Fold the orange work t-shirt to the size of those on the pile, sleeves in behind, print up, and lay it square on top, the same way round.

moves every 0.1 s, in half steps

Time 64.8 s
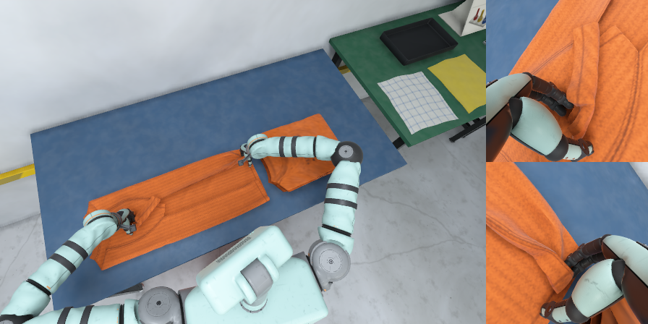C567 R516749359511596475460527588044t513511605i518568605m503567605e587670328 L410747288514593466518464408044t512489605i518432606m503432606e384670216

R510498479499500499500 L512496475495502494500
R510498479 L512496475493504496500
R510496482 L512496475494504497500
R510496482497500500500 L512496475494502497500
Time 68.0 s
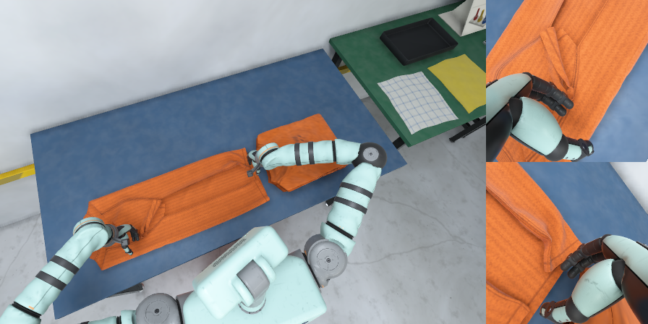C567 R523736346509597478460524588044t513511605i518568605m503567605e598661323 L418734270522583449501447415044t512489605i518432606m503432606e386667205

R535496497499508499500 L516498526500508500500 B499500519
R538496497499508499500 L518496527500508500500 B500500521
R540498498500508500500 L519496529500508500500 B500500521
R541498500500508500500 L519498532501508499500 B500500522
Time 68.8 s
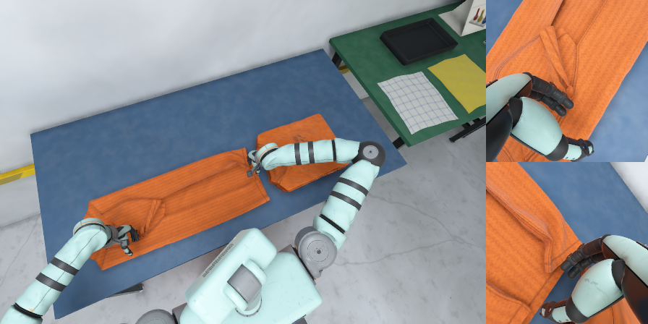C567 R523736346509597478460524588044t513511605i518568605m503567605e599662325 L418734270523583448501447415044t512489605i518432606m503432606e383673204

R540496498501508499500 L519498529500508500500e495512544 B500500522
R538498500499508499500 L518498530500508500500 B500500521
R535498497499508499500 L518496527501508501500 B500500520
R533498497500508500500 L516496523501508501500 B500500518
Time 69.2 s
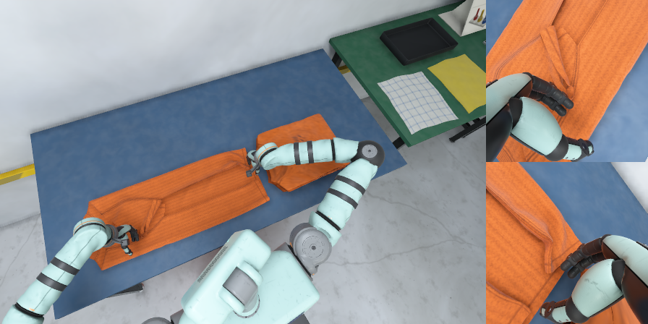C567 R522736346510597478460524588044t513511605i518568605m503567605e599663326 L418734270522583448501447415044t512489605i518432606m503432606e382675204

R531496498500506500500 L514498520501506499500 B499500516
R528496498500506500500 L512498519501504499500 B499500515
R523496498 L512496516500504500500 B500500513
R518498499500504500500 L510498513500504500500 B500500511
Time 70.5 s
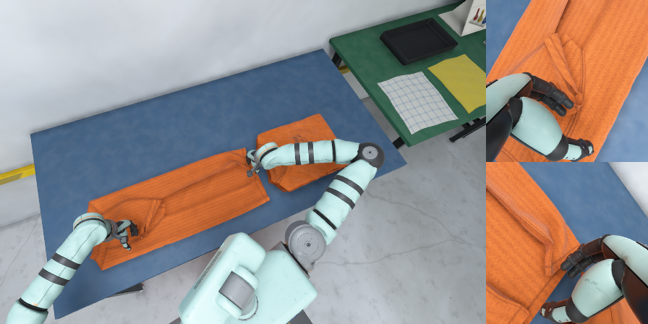C567 R522736346510597479455523586044t513511605i518568605m503567605e599665326 L416734276516585451494451413044t512489605i518432606m503432606e383679208

R495498510501488501500 L484504562514532506500
R497496508503488503500 L487506556515532505500
R497496508503486503500 L489506552515532505500
R496496507503486503500 L492508546515532508500
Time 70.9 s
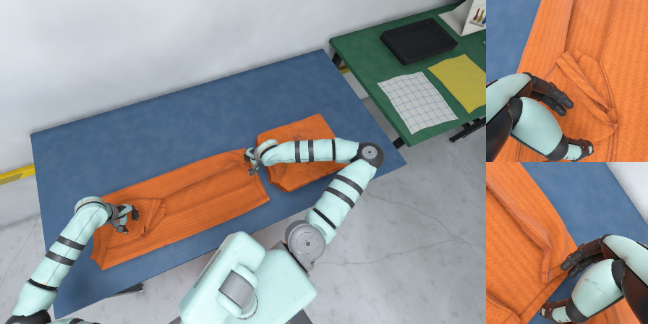C567 R520736349511598481447522582044t513511605i518568605m503567605e599665326 L412736290502590457474459413044t513489605i518432606m503432606e383684218

R494496508503486503500 L495512544515532508500
R495496510501486501500 L496512540515532505500
R495496510501486501500 L499512534515532505500
R495496510503486503500 L501514527514532506500
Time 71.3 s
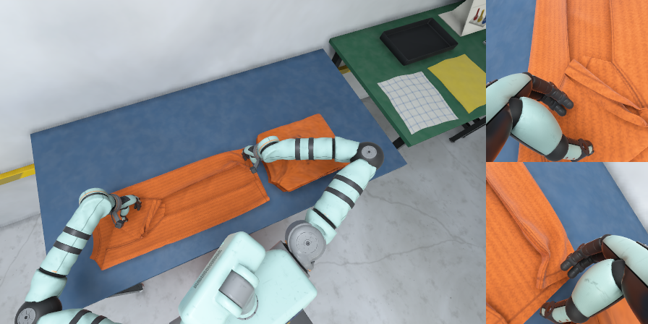C567 R519736352511598483438520576044t513511605i518568605m503567605e599665326 L411739299489594468454467418044t513489605i518432606m503432606e385690224

R494498508503484503500 L502516523514530506500
R494498508501484504500 L505520520511526500500
R494496508501484504500 L508526517509524497500
R494496508503484503500 L510526513506524497500
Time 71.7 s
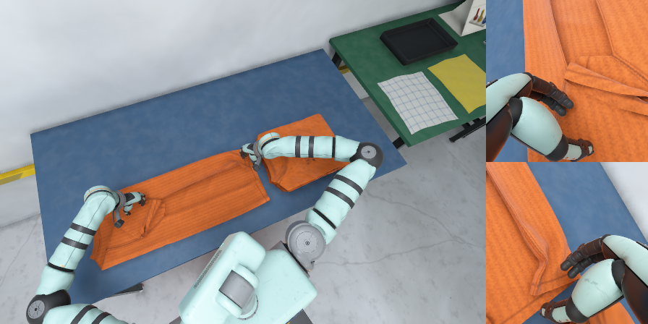C567 R518736354510598486428517567044t513511605i518568605m503567605e599666326 L412745305482596479438473427044t513489605i518432606m503432606e386696228

R495496510503484503500 L511520512504522496500
R494496508503484503500 L518510505503518497500
R494496508503484503500 L523502501503512500500
R496496507503482503500 L528498495500512500500
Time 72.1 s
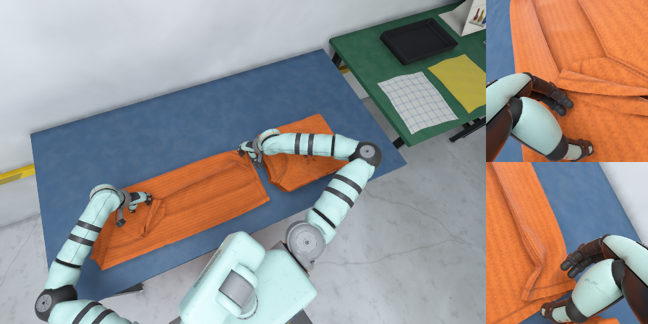C567 R516736357510599489420514558044t513511605i518568605m503567605e599666326 L415748307481597484428475436044t513489605i518432606m503432606e388699230

R496496507503482503500 L530498491500512500500
R494498508501484501500 L533498491500512500500
R494498508501484501500 L533498491500512500500
R496496507503482503500 L530496491500510500500
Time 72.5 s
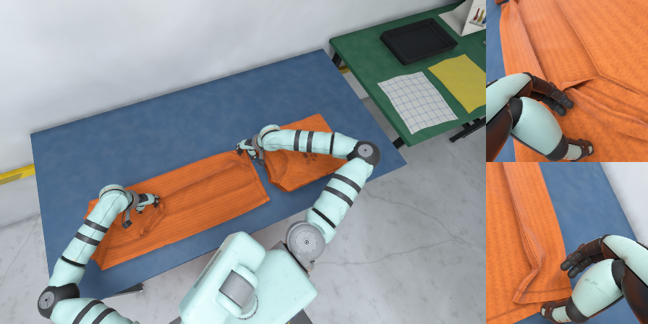C567 R515736359510599492413512547044t513511605i518568605m503567605e598666327 L422748306480597486422475443044t513489605i518432606m503432606e388700232

R496496507503482503500 L529496492500508500500
R496496507503482503500 L530496491500510500500
R494496505503482503500 L529498492500510500500
R494498505503482503500 L531498492500508500500
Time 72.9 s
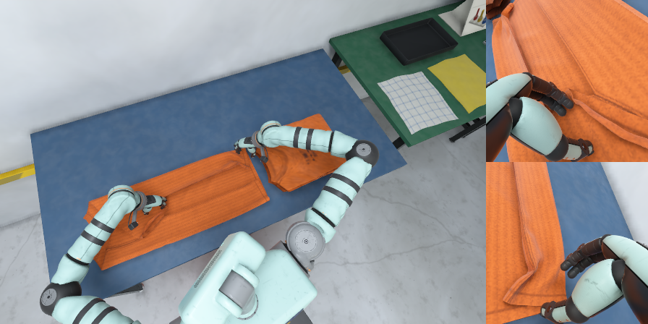C567 R514735361508600495407510534044t513511605i518568605m503567605e597667328 L429748304478597487418475449044t513489605i518432606m503432606e389700233

R496498507503482503500 L533496494500508497500
R496496504503482503500 L536488494502508496500
R496496504503482503500 L537478493503506494500
R496496504503482503500 L538468491503506492500
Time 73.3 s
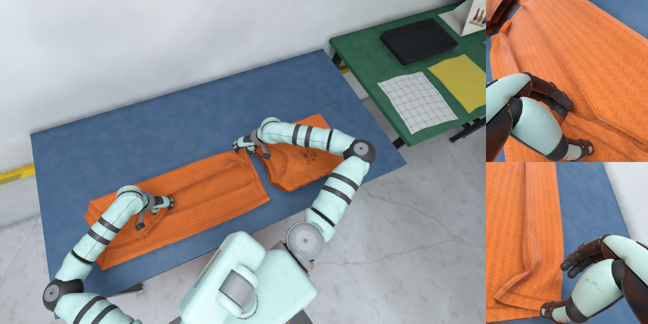C567 R513736363507600498402507521044t513511605i518568605m503567605e596668329 L437746304480597489415477453044t513489605i518432606m503432606e390700235

R496496504501482504500 L543462493505506490500
R496496504501484504500 L544466494506506492500
R496498504501486501500m500501500 L544474497504506493500
R496498501500488500500 L545484498502504493500
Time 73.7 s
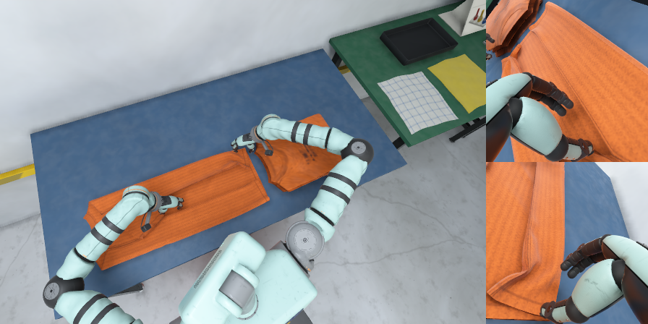C567 R512736364505600499400505508044t513511605i518568605m503567605e594669331 L446739303485599494411484457044t513489605i518432606m503432606e391698238

R496496504501488501500i500501500 L547494500t500501500
R494498503501488501500e484498509 L547498500502500496500
R496500501500490500500t500499500m500501500 L548496501i500499500m500499500
R496498501500490500500 L548498501
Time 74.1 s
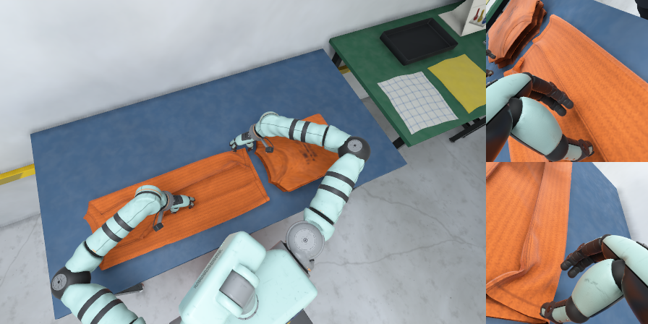C567 R511736366504600500400504499045t513511605i518568605m503568605e592669332 L457739304488599494411487457045t512490605i518432606m503432606e394699243

R497500503499490501500i500501500 L548498501503502497500t500501500
R496500504500490503500 L549496503
R494500503501488501500t500499500m500501500 L549498503502500496500t500501500i500499500m500499500
R496500501500488500500 L551498501502500496500
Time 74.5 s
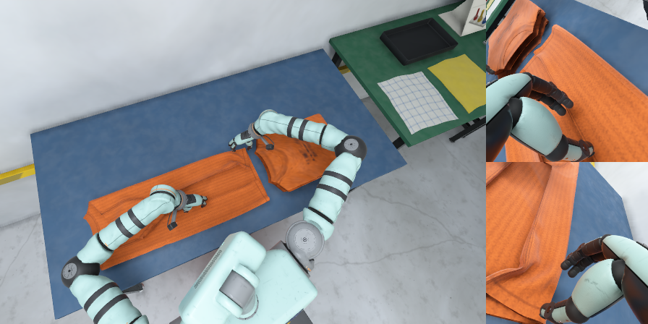C567 R510737367503600500400503491047t513510605i518569605m503569605e590670334 L468739305490599495410489457046t512490605i518431606m503431606e399700249

R496500501500490500500t500499500i500501500 L552498503t500501500
R494502500501490501500 L554498504502502496500
R496502501501490501500t500499500m500501500 L552498506t500501500i500499500m500499500
R496502501500490500500 L552498506503500497500
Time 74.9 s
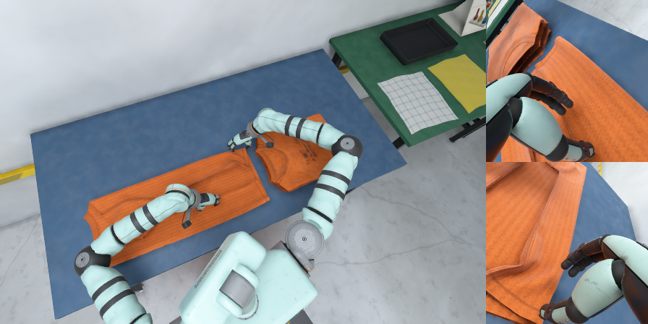C567 R509738368502600500402502483048t512509605i518570605m503570605e588671335 L480739307492600496410491458048t512491605i518431606m503431606e405701256

R494500500500490500500t500499500i500501500 L555498506503500497500t500501500
R496500498501490501500 L555498506503500497500
R497502500501492501500t500499500m500501500 L555498509502500496500t500501500i500499500m500499500
R496502498499492501500 L558500509502500496500
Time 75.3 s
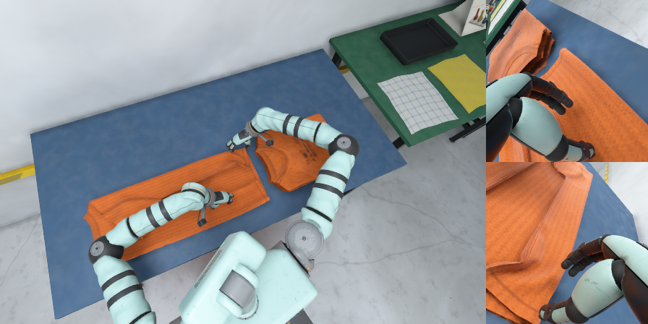C567 R508739368502600500403502476050t512508605i518570605m503570605e586673336 L493739309494600497409493458049t512492605i518430606m503430606e413701263

R496502498499490501500t500499500i500501500 L558500509503500497500t500501500
R497502500501490501500 L558500509503502497500
R496502498500492500500t500499500m500501500 L559500510502502496500t500501500i500499500m500499500
R496500498500492500500 L561500512502500496500
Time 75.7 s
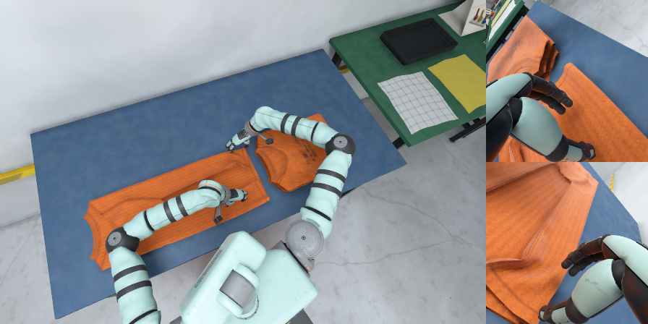C567 R507740369501600500405501469051t512508605i518571605m503571605e584674337 L506740312496600497409496459051t512492605i518429606m503429606e423702269

R496500498501492501500t500499500i500501500 L560500514504500496500t500501500
R497500497501492501500 L562502513
R497502497500492500500t500499500i500501500m500501500 L562502513503500497500t500501500i500499500m500499500
R497502497500492500500 L563502515503500497500
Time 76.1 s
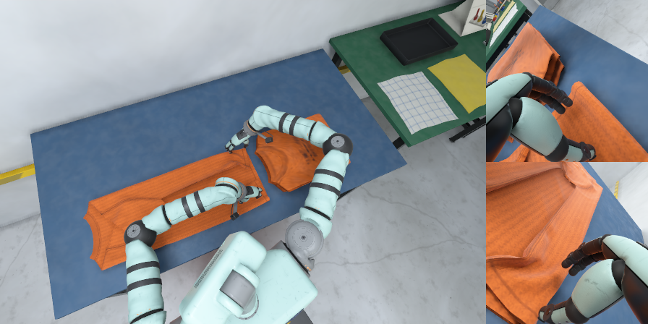C567 R506741369500600500407500463053t512507605i518572605m503572605e583676338 L520741315498600499409498459052t512493605i518428606m503428606e435702274

R497500497500494500500 L560502514503500497500
R499498499500496500500 L537500510503500497500
hold
L499496496
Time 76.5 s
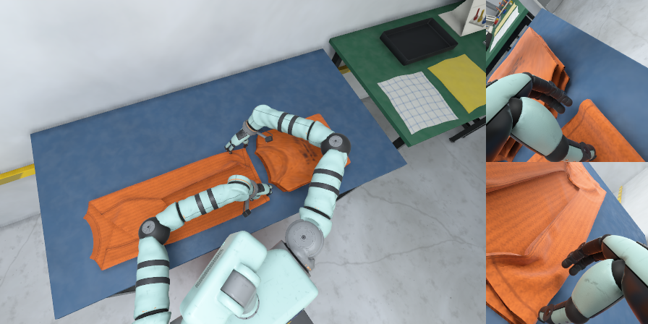C567 R506742369500600500409500459053t512507605i518572605m503572605e582676339 L529742318499600500409499459053t512493605i518428606m503428606e443703276

R499496496
R499498496t500499500i500501500 L499498499t500501500
R499504496 L499504499
R500510494 L497512497
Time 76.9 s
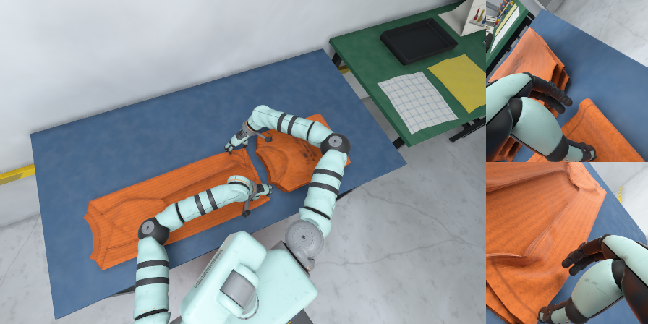C567 R506743369500600500409500459054t512506605i518573605m503572605e582677339 L529743318500600500409500459054t512494605i518428606m503428606e443703276

R499516493 L497516497
R496520493 L497520497
R497520491 L497522497
R497520491 L497520497
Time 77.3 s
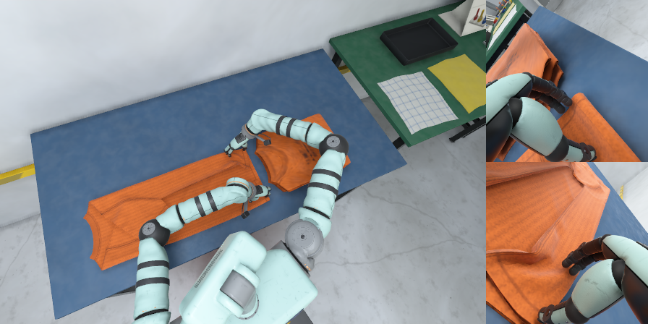C567 R506747368500600500409500459054t512506605i518573605m503572605e581679339 L528748318500600500409500459054t512494605i518428606m503428606e442707275

R497518491 L497518497
R499512493 L497514497
R499504496503500500500 L499506496501500499500
hold
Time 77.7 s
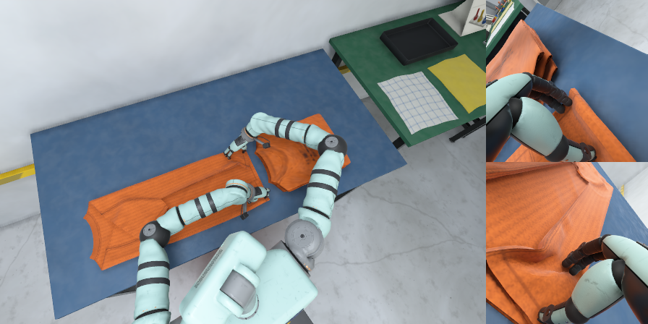C567 R505751367500600500409500459054t512506605i518573605m503572605e581680340 L528751318500600500409500459054t512494605i518428606m503428606e442709274

R500498497
Li500499500
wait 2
R499496496 L497496497
R496496496m500501500 L496496496i500499499
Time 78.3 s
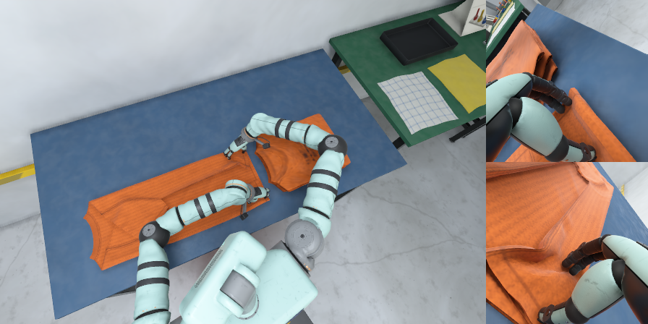C567 R505751367500600501409500459054t512506605i518573605m503572605e581680340 L527751318500600501409500459054t512494605i518427606m503428606e442709274

hold
Li500500499
Li500500501
Li500501501
R500498497 L499498496
R500500497 L497500497
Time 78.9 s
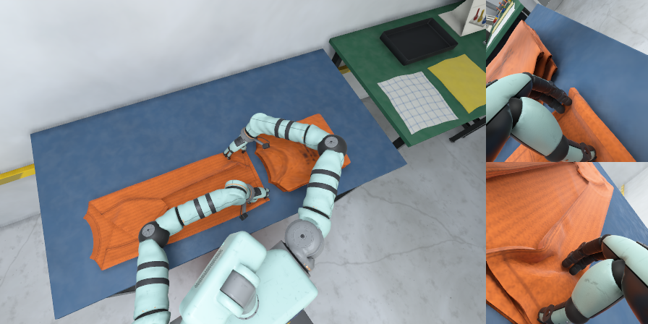C567 R505751367500600501409500459055t512506605i518573605m503573605e581680340 L527751318500600501409500459054t512494605i518427606m503428606e441709274

R499502496 L499504499
R500504497 L500504497
R500504497 L500504497
R500504497t501500500 Lm500499500
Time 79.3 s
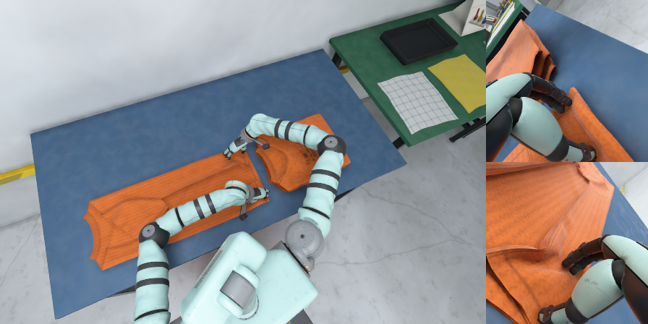C567 R505752367500600501409500459055t512506605i518573605m503573605e581681340 L527752318500600501409501459054t512494605i518428606m503428605e442710274

L499504499i500499500
R500504497 Li500499499
Lt501500500
hold
Rm501500501 Lm501499500
hold
Rt502501500 Lt501500499
Rm501501500
Rt501501500i500499500m500499500 Lt500499500i500502500
R500504497t500507500i500495500m500497500 L499504496t500493500i500506500m500503500
